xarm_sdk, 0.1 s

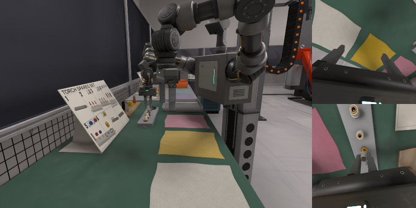R 487 -108 87, 0 1 -100, 95 -32 0, 19. L 504 384 216, 0 0 -100, 0 -100 0, 110. Base. Camera 667 945 349, -21 -95 -23, -97 22 -3
right.set_servo_cartesian([486.6, -107.7, 87.0, -179.8, -0.4, 71.3])
right.set_gripper_position(144)
left.set_servo_cartesian([503.8, 383.6, 216.4, 180.0, 0.0, -0.1])
left.set_gripper_position(850)
base.move(0.0, 0.0, 0.0)

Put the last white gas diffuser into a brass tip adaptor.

right.set_servo_cartesian([486.8, -107.5, 80.9, -179.8, 0.1, 71.3])
right.set_gripper_position(0)
left.set_servo_cartesian([503.8, 383.6, 216.3, 180.0, 0.0, -0.1])
